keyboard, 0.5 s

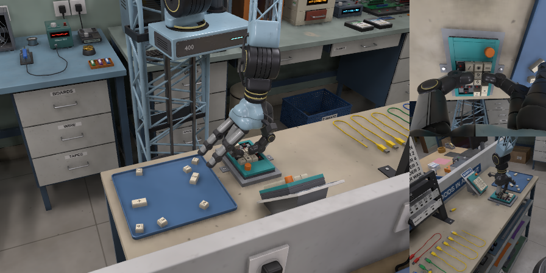R 125 645 902, -7 100 -3, -92 -8 -39, 14, tips 0 -19 156, 30 124 157, 0 18 160, -30 124 157. Camera 686, 1 55 84, 100 -1 0

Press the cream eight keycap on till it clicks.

> a11 r17 s11 q5 z3 thumb 0 -2 2
